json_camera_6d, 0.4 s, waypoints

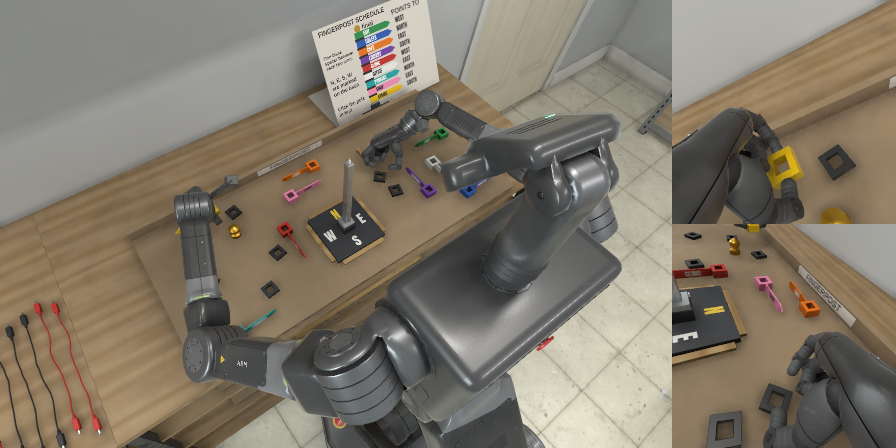R 129 -155 1228, -7 85 53, -99 -14 8, 23, tips 16 20 106, 17 73 107, 6 43 74, -10 40 65, -21 39 59. L -324 -29 1123, 15 41 90, 63 66 -41, 15, tips 17 -25 107, 17 -67 108, 6 -43 67, -10 -40 59, -21 -40 53. Base. Camera 1004, 1 -53 -85
{"right": {"position": [0.129, -0.155, 1.228], "rotation": [-0.138, 0.515, -0.846, -0.988, -0.136, 0.079], "gripper": 0.023, "thumb": [0.016, 0.020, 0.106], "index": [0.017, 0.073, 0.107], "middle": [0.006, 0.043, 0.074], "ring": [-0.010, 0.040, 0.065], "little": [-0.021, 0.039, 0.059]}, "left": {"position": [-0.324, -0.029, 1.123], "rotation": [0.761, -0.629, 0.159, 0.630, 0.658, -0.411], "gripper": 0.015, "thumb": [0.017, -0.025, 0.107], "index": [0.017, -0.067, 0.108], "middle": [0.006, -0.043, 0.067], "ring": [-0.010, -0.040, 0.059], "little": [-0.021, -0.040, 0.053]}, "base": [0.000, 0.000, 0.000]}

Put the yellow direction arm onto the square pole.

{"right": {"position": [0.129, -0.150, 1.235], "rotation": [-0.138, 0.515, -0.846, -0.988, -0.136, 0.078], "gripper": 0.026, "thumb": [0.016, 0.019, 0.106], "index": [0.016, 0.075, 0.107], "middle": [0.006, 0.044, 0.074], "ring": [-0.010, 0.040, 0.066], "little": [-0.021, 0.039, 0.059]}, "left": {"position": [-0.228, -0.056, 1.136], "rotation": [0.321, -0.892, 0.318, 0.945, 0.280, -0.170], "gripper": 0.001, "thumb": [0.018, -0.036, 0.103], "index": [0.019, -0.055, 0.103], "middle": [0.006, -0.043, 0.063], "ring": [-0.010, -0.041, 0.057], "little": [-0.021, -0.041, 0.051]}, "base": [0.000, 0.000, 0.000]}
